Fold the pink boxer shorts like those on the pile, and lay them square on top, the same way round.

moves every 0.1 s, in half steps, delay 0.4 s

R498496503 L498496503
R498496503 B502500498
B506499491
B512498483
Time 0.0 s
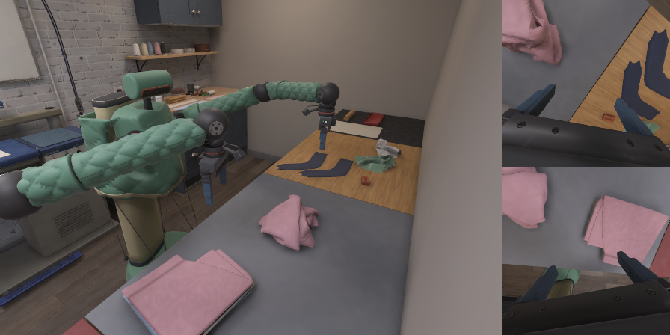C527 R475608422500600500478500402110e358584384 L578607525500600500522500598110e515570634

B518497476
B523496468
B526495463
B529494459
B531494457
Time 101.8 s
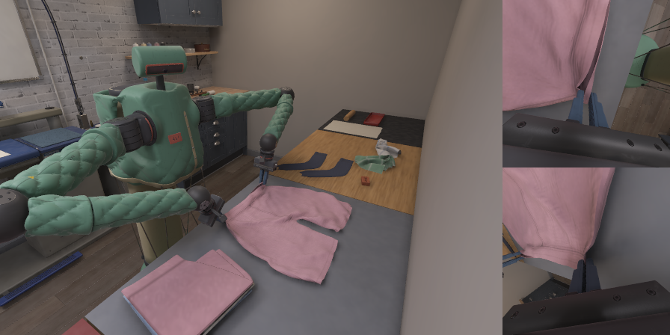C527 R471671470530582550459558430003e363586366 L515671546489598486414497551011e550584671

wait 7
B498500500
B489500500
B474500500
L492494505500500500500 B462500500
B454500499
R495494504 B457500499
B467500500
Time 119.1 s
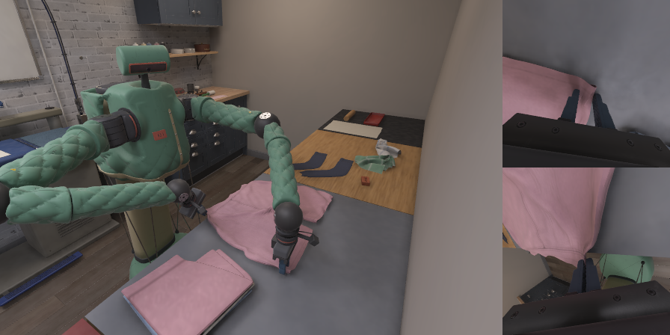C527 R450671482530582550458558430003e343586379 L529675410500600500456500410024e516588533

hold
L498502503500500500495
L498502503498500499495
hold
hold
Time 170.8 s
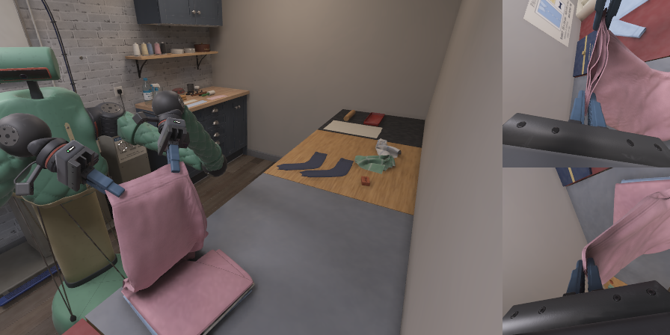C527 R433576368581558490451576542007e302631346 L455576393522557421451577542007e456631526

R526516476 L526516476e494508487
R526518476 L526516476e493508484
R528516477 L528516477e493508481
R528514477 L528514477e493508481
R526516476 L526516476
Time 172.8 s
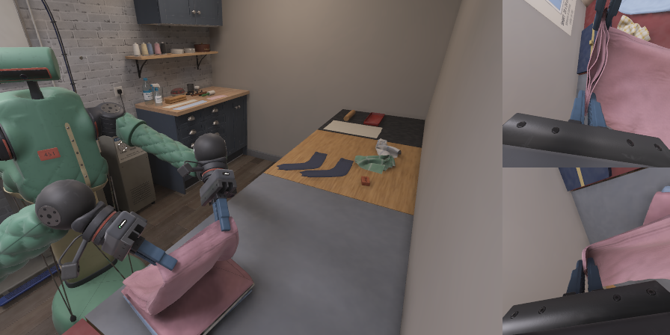C527 R465598340581558490451576542007e313632352 L487598365522557421451577542007e451634513

hold
L497496501
hold
hold
hold
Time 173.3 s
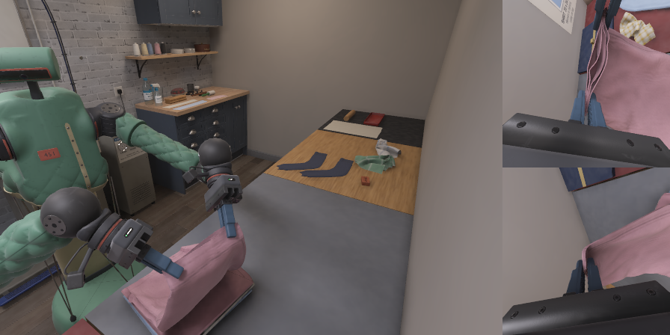C527 R468600338581558490451576542007e315632353 L490600363522557421451577542007e451633512

R498496499
R497496498 L498494499
hold
hold
hold
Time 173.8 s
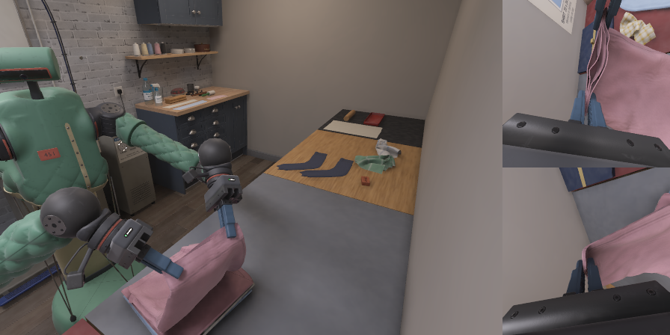C527 R468600338581558490451576542007e315632353 L490600363522557421451577542007e451633512

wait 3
L497496501
hold
R501496503 L501496503
R505496503 L504496505
R511498505 L511498505500502500500
R520498505501502498500 L518498504
R525498501 L525498501
R524498496 L524500496
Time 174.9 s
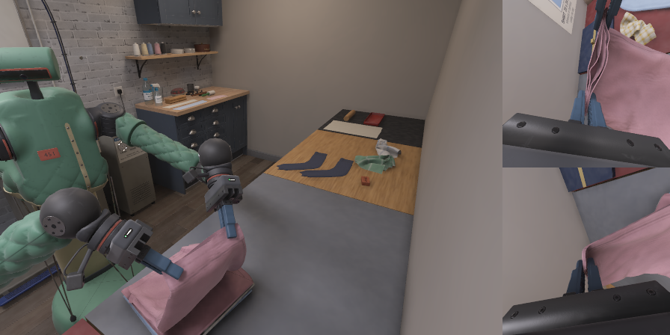C527 R469600338581558490451576542007e315632353 L490600363522557421451577542007e451633511

R522498487 L521500489
R521498485 L521498485501500498500
R521498485 L521496485
R520498486 L520496486
R514496488 L517496487
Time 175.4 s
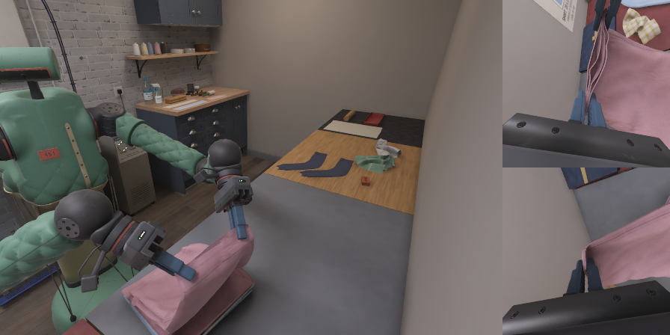C527 R475601337581557490452576543007e320631355 L496601362521557421451577542007e451631511

R509496489 L512496491e488496469
R504496493 L505496496
hold
L497496501
hold
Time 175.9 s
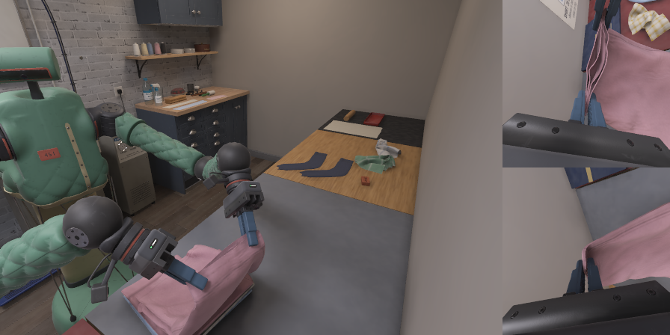C527 R481601333581557490452576543007e324627357 L502601358522558421452577543007e451628507

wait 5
L499496497
R497496498 L501494494
R496496495 L501494491
R497496493 L502494489
R497496493 L505494489
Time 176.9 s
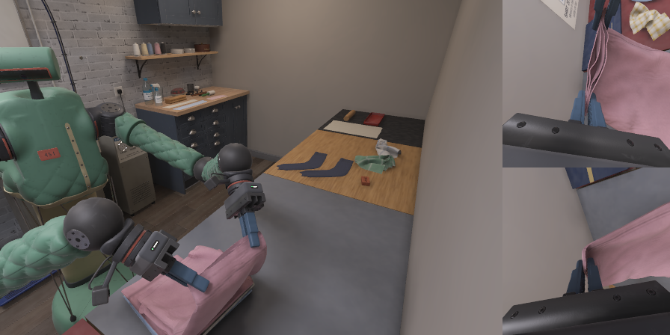C527 R481601332581557490452577543007e325627357 L503601357522558421452577542007e450628505

R497498493 L505492489
R496498495 L502492489
R495496497498498499500 L502494492
L499496497497498501500
R497496501500500500500
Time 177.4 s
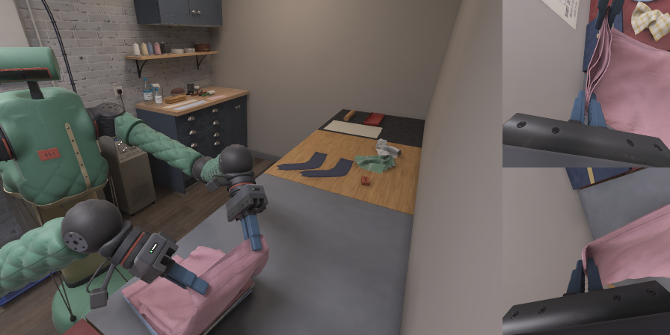C527 R481601331581557490452577543007e325626357 L504601354522558421452576543007e449626503

Re520500512 L499496502500500500500
L499494502
hold
hold
hold
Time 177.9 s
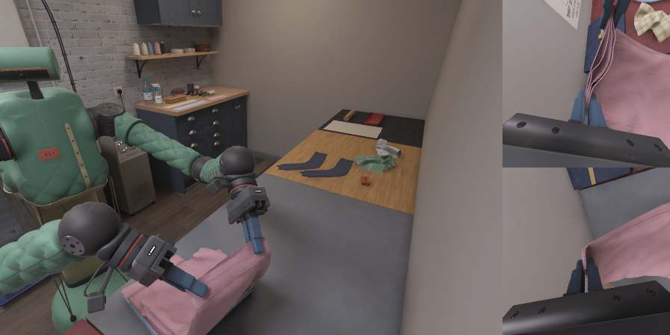C527 R481601330582557490452577542007e324626356 L505601352522557421451577541007e449626501

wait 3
R493496503 L495496504
R490496505 L490496508
R485498510 L483496513
R478496513 L479498515
R473498517 L472498518
R470500519 L468500522
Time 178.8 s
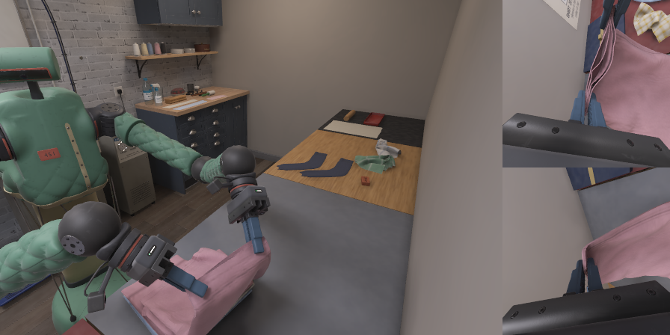C527 R481601330582557490452577542007e324627357 L505601352522557421451576542007e449625501

R468502522 L466502526501500498500
R468500522 L466502526
R466498521e490518501 L464500528e495524509
R465500523499500502500e489520503 L464502528
R467502524 L463502527
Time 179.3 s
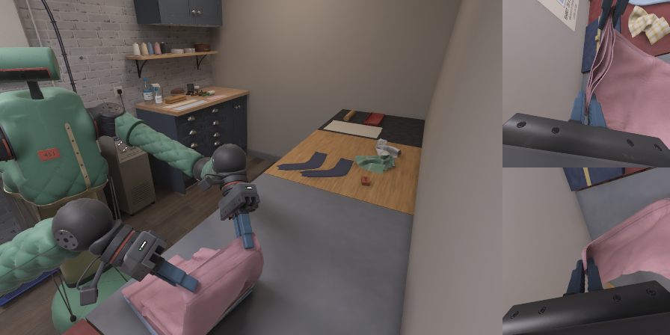C527 R475602333582557490452577542007e320630355 L499601357522557421451577542007e450629506

R466500526 L463500527
R466500526 L466504526
R467502524 L467504527
R467502524 L466504526
R469504523 L467506524
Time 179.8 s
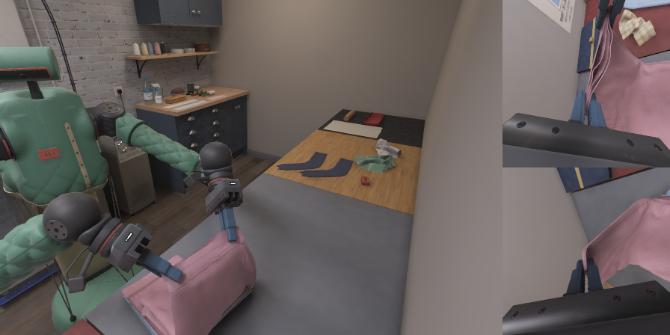C527 R467603339581557489451577542007e313635353 L489603364522557421452577542007e450635513

R471506525501500498500 L468508525498500499500
R472508523499500497500 L471510525497500498500e492528514
R472512523497500498500 L471514525498500496500e492528514
R472518523497500498500 L472516523e492528516
R473520521498500496500 L472520523498500496500
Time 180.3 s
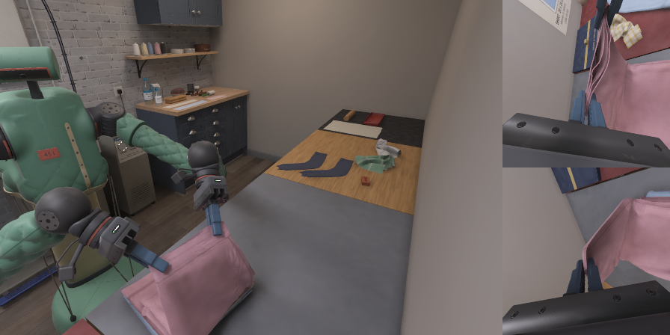C527 R458605346581557489451577542007e306640351 L480605371522557421452577542007e451640520

R473522521498500496500 L472524523
R473524521e482532510 L474524524497500498500
R475526522498500496500 L475526522
R476528520 L475528522498502496500
R477526519497500498500 L475526522
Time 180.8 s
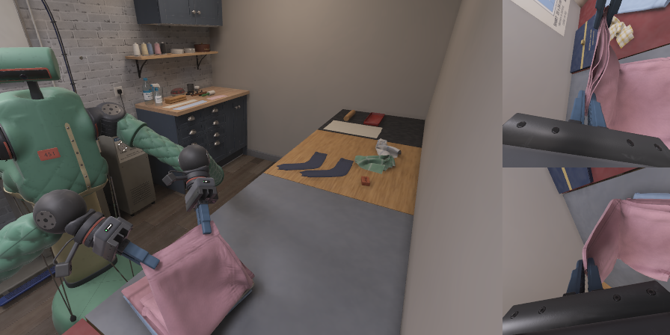C527 R451609352583555488453579540007e299646351 L473610377524555420454579540007e449647527

R476526520 L475526522498500496500
R474526519498500496500 L476524520
R476524520498500496500 L476526520497500498500
R476526520498500496500 L476524520496500495500
R477526519496500495500 L479526520
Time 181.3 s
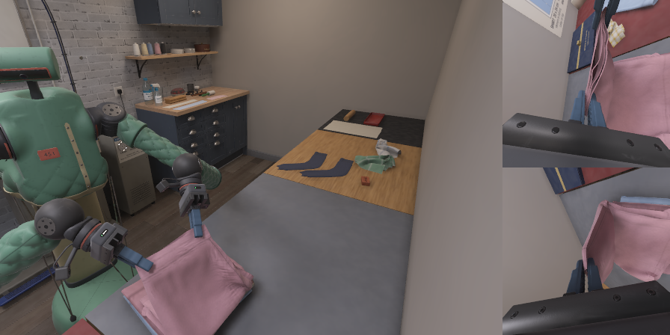C527 R444617357584552487456581538007e291654352 L466618383525552418456581539007e447654535

R477526519496500495500 L477524519498500496500
R478526517496500495500 L477526519496500495500e480532521
R479528520 L479528520496500495500
R479528520497500498500 L479530520496500495500
R477528519496500495500 L479528520496500495500
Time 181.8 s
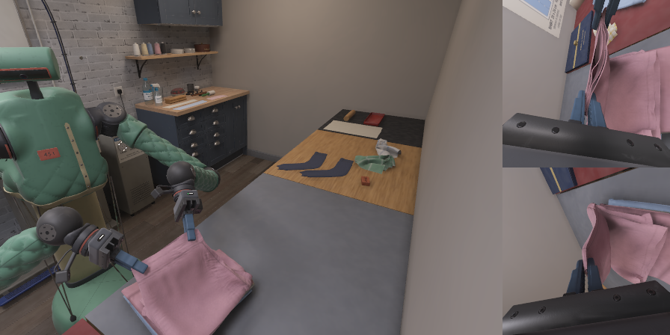C527 R438625363586549486458584536007e283661354 L460625388527549417459584536007e444661543

R478528517496500495500 L480528518498500496500
R477530519496500495500e477532519 L478528517498500496500
R477530519496500495500 L480528518496500495500
R480528518 L479530520496500495500
R480528518498500496500 L480528518
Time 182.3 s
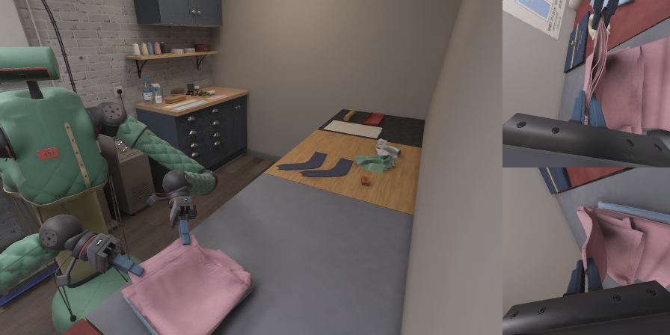C527 R433633367587546484461586533007e275667357 L455633392529545416462586533007e440668551

R480530518496500495500 L480530518497500498500
R478530517 L480528518496500495500
R481526516497500498500 L481528516496500495500
R486522512498500496500 L484524514
R487520511498500496500 L488518512498500499500
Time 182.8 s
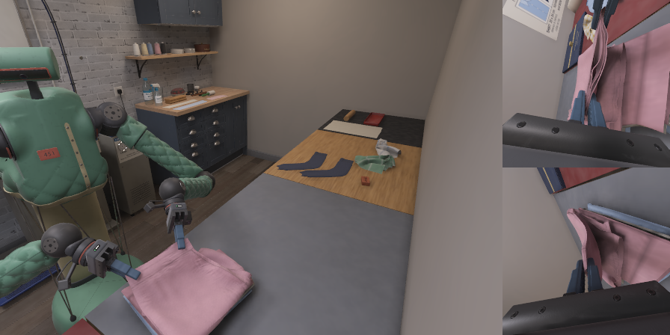C527 R427642372589541483465589530007e267675361 L449643398530542414465589531007e435674558

R489512507 L490512508499500497500
R491508506 L492506505
L495502504
hold
hold
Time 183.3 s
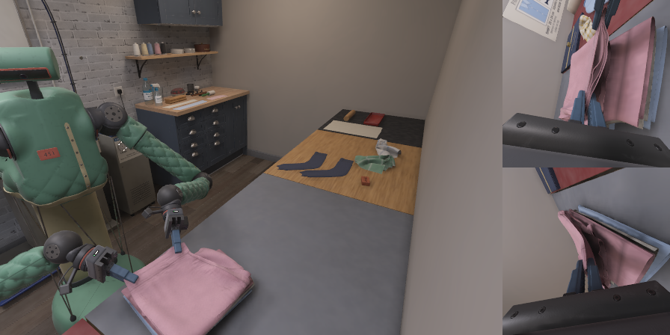C527 R423650376591538482468590528007e260680365 L445650401531538413468590528007e430680564

hold
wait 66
R496500502 L496500502498500499500
R492502505 L494502506
R490506508498502499500 L492506509
R489510510 L489508510498498499500
